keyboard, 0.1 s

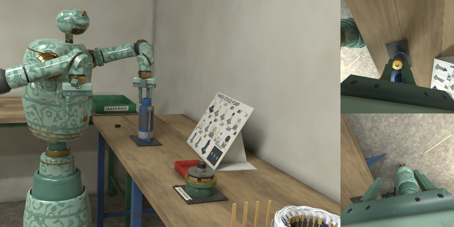R -351 345 1560, 0 100 -1, -94 0 -34, 86. L -117 366 2023, -1 100 0, 99 1 -13, 24. Base. Camera 1412, 1 20 98, 100 -5 0

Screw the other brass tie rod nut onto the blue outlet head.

L> e12 x24
